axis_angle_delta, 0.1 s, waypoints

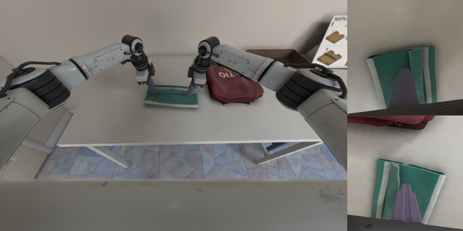R 611 -90 847, 12 14 -98, -99 1 -12, 0. L 626 113 847, 11 -15 -98, 99 -8 12, 0. Base. Head 0 56. Camera 141 0 1311, 56 0 -83, 0 -100 0

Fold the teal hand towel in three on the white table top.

right position: 0.1 0.0 -1.0; rotation: -0.10 -0.81 -0.58 0.1
left position: 0.1 0.0 -1.0; rotation: 0.66 -0.66 0.37 0.7
base: 0.0 0.0 0.0
head: 0.0 -0.5
